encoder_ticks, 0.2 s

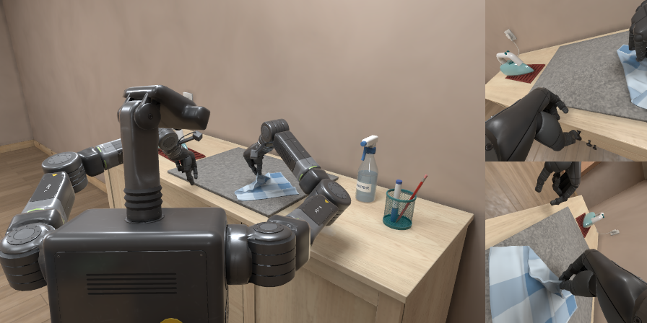R joints 91 34 -53 71 68 -73 -29, 707 -226 74, 30 -21 -93, 62 78 2, 0, tips 14 43 125, 20 51 126, 7 45 63, -10 43 56, -22 42 50. L joints 108 17 -86 70 74 -65 55, 679 5 63, -3 -22 -97, -100 10 1, 23, tips 15 -20 124, 15 -73 126, 6 -44 75, -10 -40 66, -21 -39 60. Torso joints 161. Camera -501 -185 566, 94 1 -35, 0 -100 -2
3089,2437,1447,2856,2823,1216,1714,0,14,43,125,20,51,126,7,45,63,-10,43,56,-22,42,50,3281,2244,1069,2842,2885,1310,2673,23,15,-20,124,15,-73,126,6,-44,75,-10,-40,66,-21,-39,60,161

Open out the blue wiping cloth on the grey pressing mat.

3096,2391,1443,2817,2795,1252,1724,0,16,60,120,19,35,119,7,45,63,-10,43,56,-21,41,51,3265,2282,1092,2846,2899,1329,2673,23,15,-21,124,15,-74,125,6,-44,75,-10,-40,66,-21,-39,59,161
